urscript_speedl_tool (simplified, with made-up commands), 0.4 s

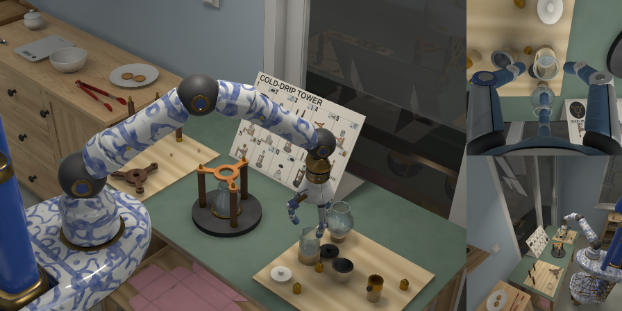R 194 1116 1289, -1 100 1, -27 -1 96, 70, tips 0 -43 146, 37 22 147, -37 21 146. Base. Camera 1256, -1 57 82, 100 1 0

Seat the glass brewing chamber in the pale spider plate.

speedl(in_tool([-0.003, -0.005, 0.013, -0.01, 0.00, -0.02]), a=5)
rq_move(130)
set_thumb([0.000, 0.000, 0.000])
set_index([0.000, 0.000, 0.000])
set_middle([0.000, 0.000, 0.000])
set_base([0.000, 0.000, 0.000])
